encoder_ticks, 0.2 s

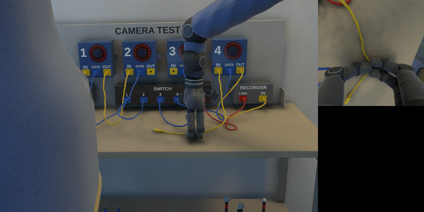R joints 94 60 -119 103 -64 -4 -48, 679 -465 806, 0 1 -100, -100 0 0, 0, tips 0 -11 159, 15 5 160, -15 5 160. Torso joints 750. Camera -501 -284 1294, 95 -5 -30, -6 -100 -3
3115,2733,690,3225,1324,2004,1498,0,0,-11,159,15,5,160,-15,5,160,750

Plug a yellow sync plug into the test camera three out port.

3111,2734,690,3224,1329,2001,1495,0,0,-3,155,15,-1,157,-15,-1,157,751
